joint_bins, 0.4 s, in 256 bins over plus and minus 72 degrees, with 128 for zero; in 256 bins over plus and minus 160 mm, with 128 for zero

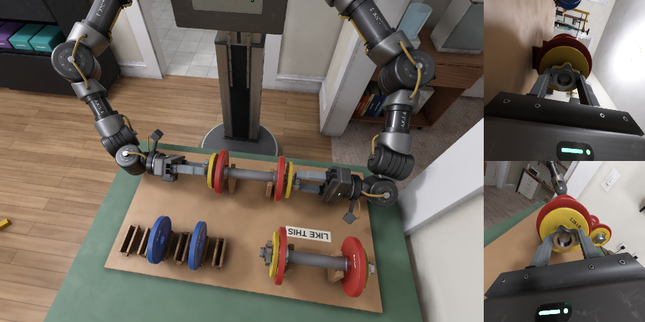R joints 65 22 -116 65 34 44 -148, 574 3 907, 0 100 0, 66 0 75, 50. L joints 56 45 -86 56 -11 79 -43, 571 267 907, 1 -100 0, -2 0 100, 50. Torso joints 754. Camera 921 171 1500, -55 -9 -83, -15 99 -1

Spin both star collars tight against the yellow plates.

122 132 148 132 102 131 190 88 128 128 117 128 166 128 78 88 128
